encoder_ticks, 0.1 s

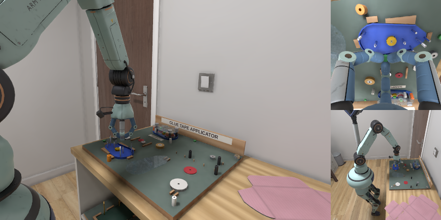R joints -22 28 117 -4 31 -28, 395 163 73, 0 0 -100, 59 81 -1, 8, tips 0 -13 132, 10 6 132, -10 5 132. Torso joints 303. Base. Camera 15 -418 357, 72 66 -23, 68 -73 4
1799,2363,3376,1997,2395,1726,8,0,-13,132,10,6,132,-10,5,132,303,0,0,2048

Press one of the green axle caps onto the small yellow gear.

1775,2382,3389,2003,2368,1712,0,0,-9,130,4,2,128,-4,2,128,303,0,0,2048
